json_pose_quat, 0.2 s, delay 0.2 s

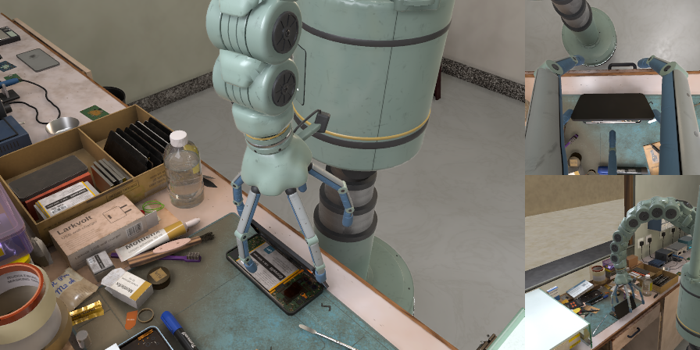R 191 371 69, -19 -13 -97, 29 94 -18, 163, tips 0 -90 192, 79 -26 192, 53 73 191, -49 67 192, -86 -28 191. Camera 270 899 598, -5 -78 -62, -100 7 -1
{"arm": {"position": [0.191, 0.371, 0.069], "rotation": [0.082, -0.153, -0.981, 0.080], "gripper": 0.163, "thumb": [0.000, -0.090, 0.192], "index": [0.079, -0.026, 0.192], "middle": [0.053, 0.073, 0.191], "ring": [-0.049, 0.067, 0.192], "little": [-0.086, -0.028, 0.191]}}

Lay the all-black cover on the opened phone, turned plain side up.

{"arm": {"position": [0.207, 0.383, 0.048], "rotation": [0.009, -0.153, -0.988, 0.011], "gripper": 0.148, "middle": [0.050, 0.069, 0.192], "little": [-0.080, -0.025, 0.192]}}
